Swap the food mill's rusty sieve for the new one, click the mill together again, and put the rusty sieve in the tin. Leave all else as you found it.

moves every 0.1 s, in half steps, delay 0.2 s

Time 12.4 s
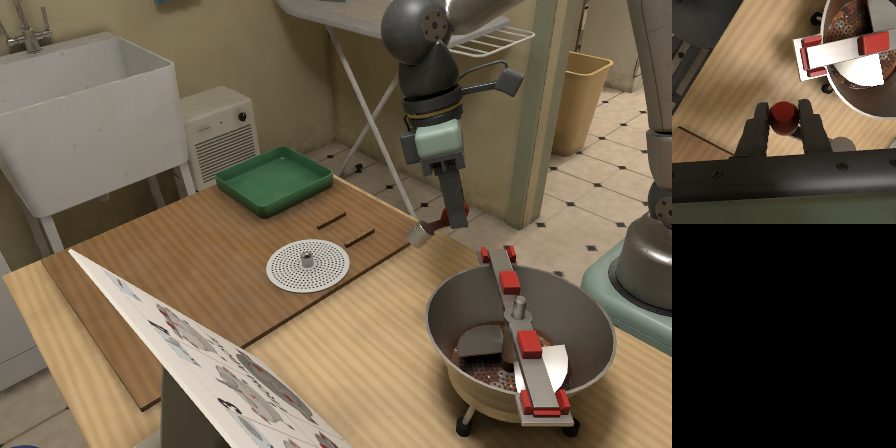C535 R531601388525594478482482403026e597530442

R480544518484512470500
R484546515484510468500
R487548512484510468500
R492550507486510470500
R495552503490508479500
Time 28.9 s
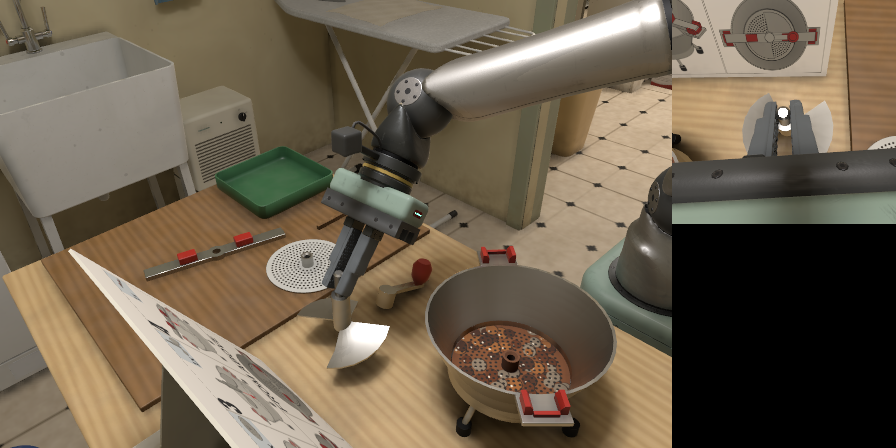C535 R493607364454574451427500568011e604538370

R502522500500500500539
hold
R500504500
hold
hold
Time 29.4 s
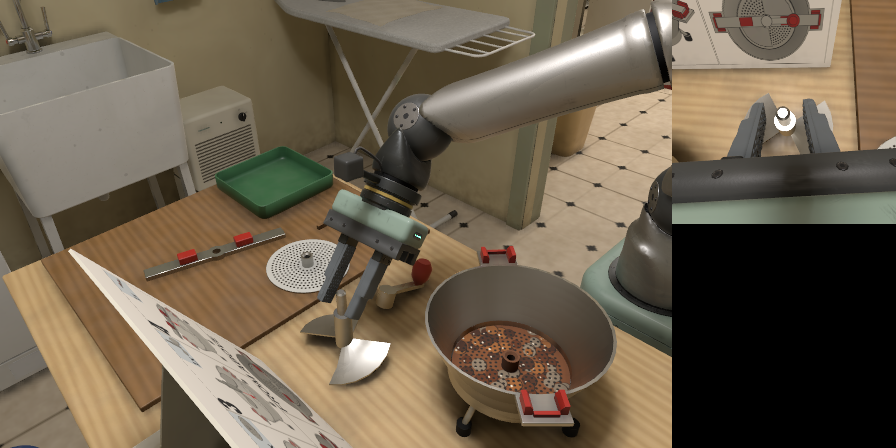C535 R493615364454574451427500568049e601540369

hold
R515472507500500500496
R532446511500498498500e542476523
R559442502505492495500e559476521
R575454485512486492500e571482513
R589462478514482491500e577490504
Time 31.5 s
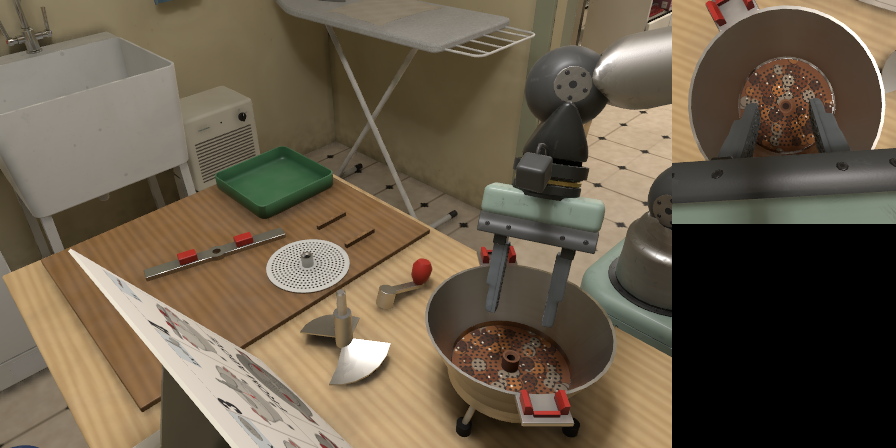C535 R541608349481590460409500542046e641540367

R497558493
R500540498
R500520500
hold
hold
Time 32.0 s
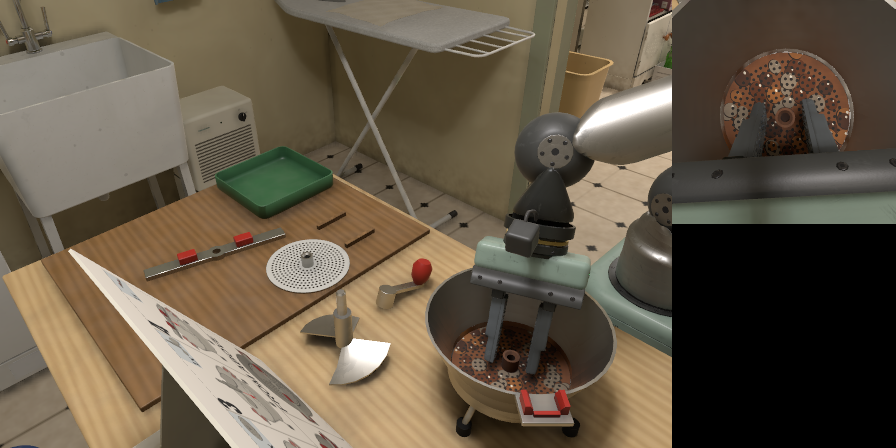C535 R540622348482590460409500542033e637540365

R500498500500500500467
hold
hold
hold
hold
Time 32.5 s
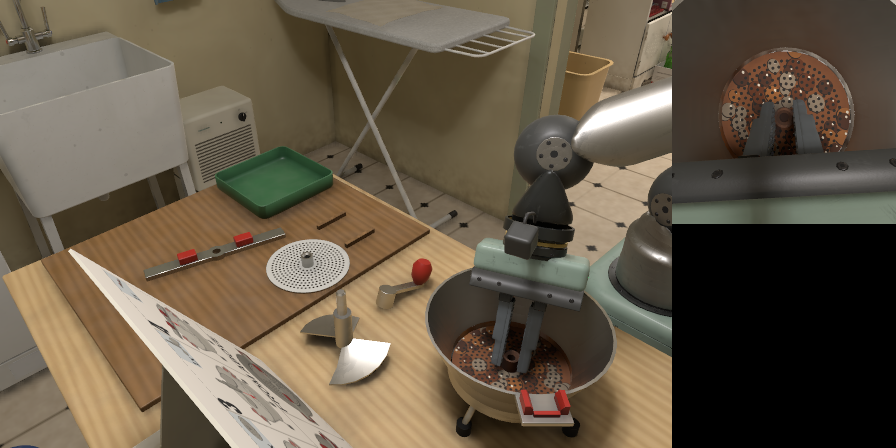C535 R540623348482590460409500542016e637540365

hold
R500464500
R500428500
R500410502
R489412504
R453432517500504500500
R416460529500510500500
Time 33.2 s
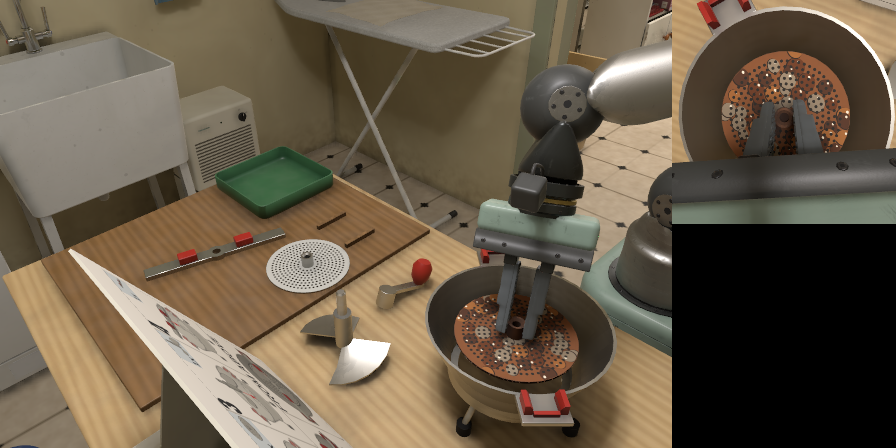C535 R540607348481590460409500542016e640540367

R396480535500514500500e409492497
R396490537500516500500e408502492
R396498535500516500500e408508492
R394500537500516502500e406516490
R394504537500516502500e404522488
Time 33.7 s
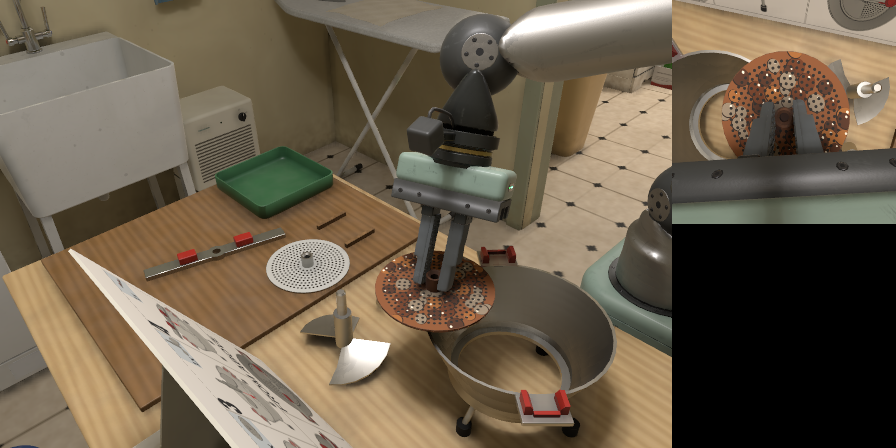C535 R516599357478590463415501552016e621538367

R394508537500518502500e404530490
R396512537500518502500e403536494
R396516535500516502500e402540498
R396520535500516502500e403542504
R396524535498516502500e404548510
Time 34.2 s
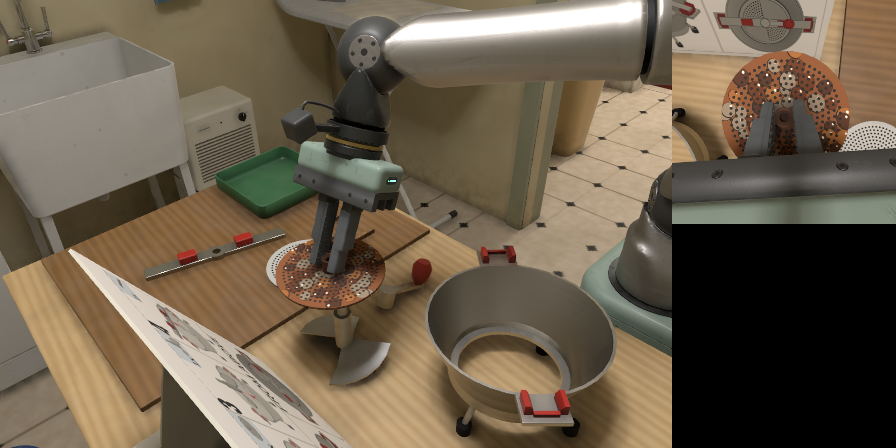C535 R488600367472590467424500565016e595544366

R398530535498516502500
R400540536500516500500
R407552531500516500500
R416562527500516502500
R443564518500512502500
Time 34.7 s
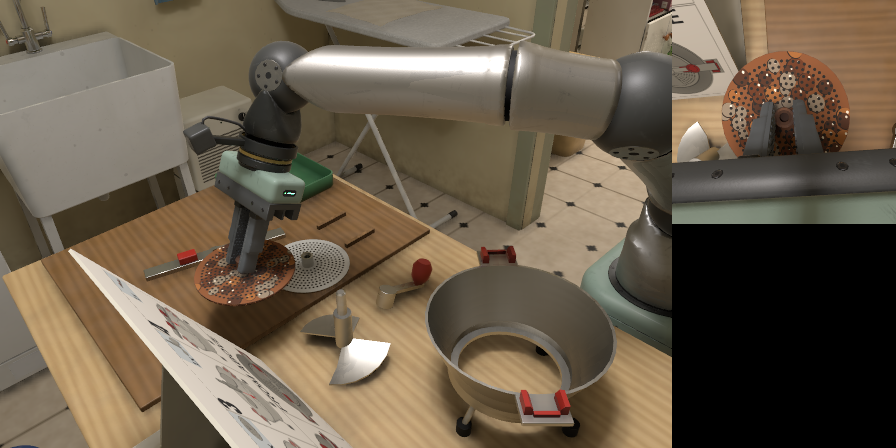C535 R461608378468590471434501575016e569558370

R469560512500508502500e472536496
R487536503
R496514499
hold
hold
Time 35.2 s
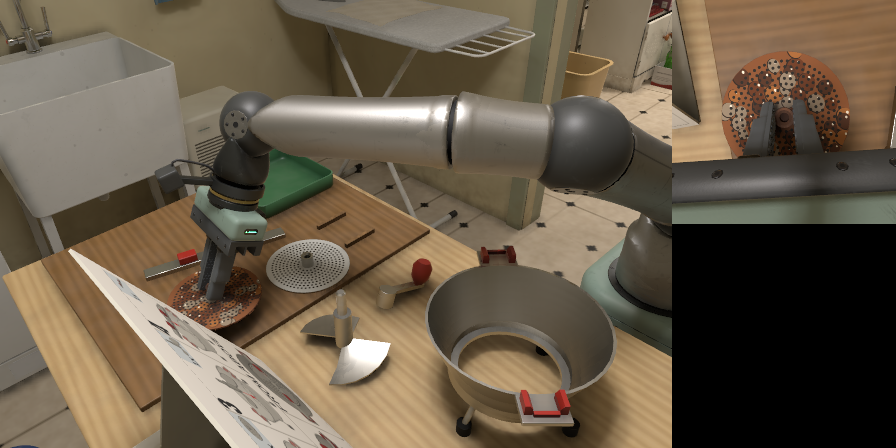C535 R450622381465590473440500580016e557568372

R502516500
R502532502
R500536502
R500528502500500500530
R500514500
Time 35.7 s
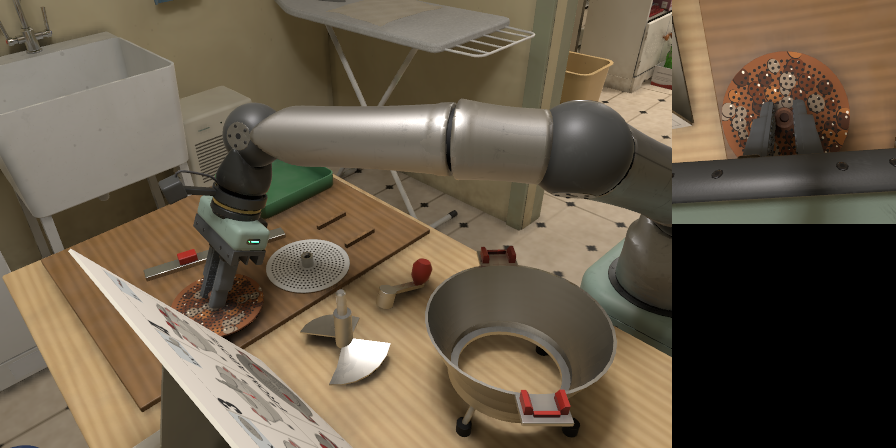C535 R450626382465590474440500580016e557569371

hold
hold
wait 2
R512476511
R528454522
R547450539500504500500e536458495
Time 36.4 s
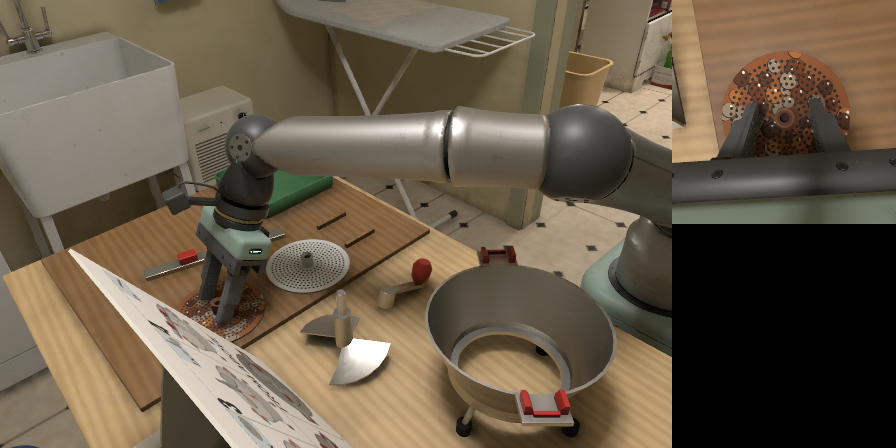C535 R450629382465590474440500580046e557570371

R559464549500508500500e545456491
R568470555500510500500e550454494
R571476558500508498500e549456498
R571484558502508498500e547458502
R571490560502508498500e544462503
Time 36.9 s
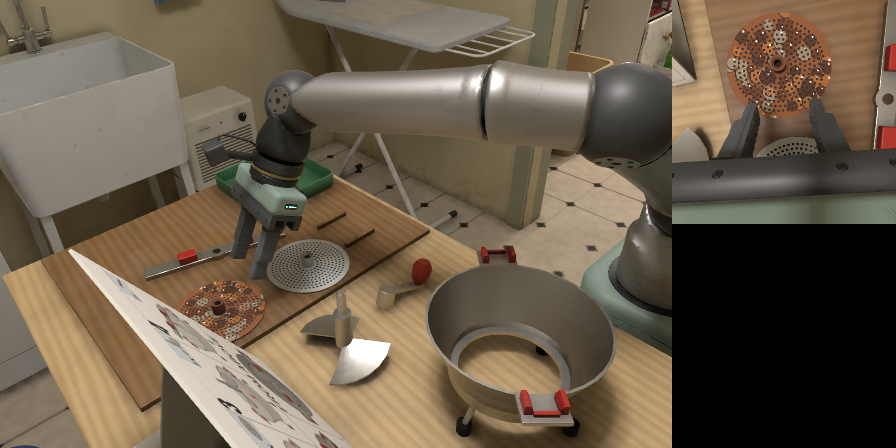C535 R463618392463590475444500583046e567559370

R561500550500506498500e534472503
R543508536500504498500
R522508519
R509502508
hold
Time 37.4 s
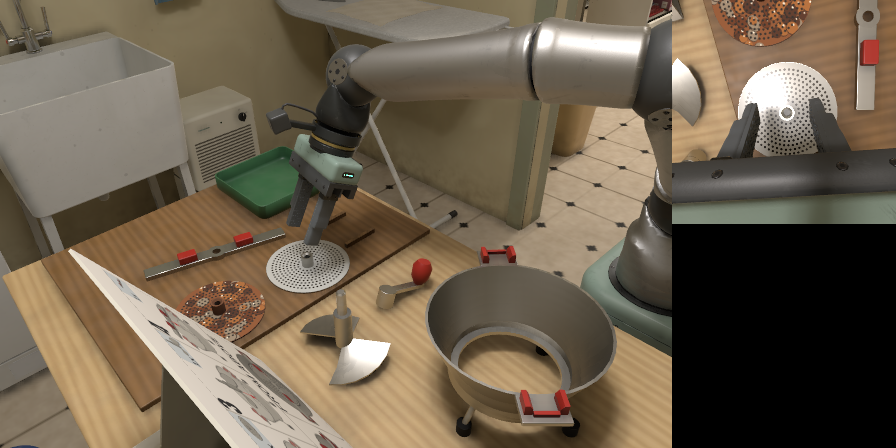C535 R480617406462590478449500586046e578550371

R500500500500502500500
hold
R498504498
R491528494
R484554490500500500486
